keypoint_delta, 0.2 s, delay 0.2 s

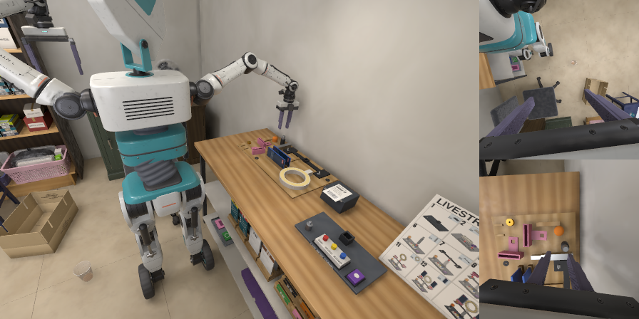R 317 573 1253, -1 100 -1, 95 1 31, 41. L -748 248 966, 0 100 0, -88 0 -48, 128. Base. Camera 720, 3 56 83, 100 -6 0

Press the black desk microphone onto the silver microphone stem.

R518522512501500488500499514 L500500500 B500500500
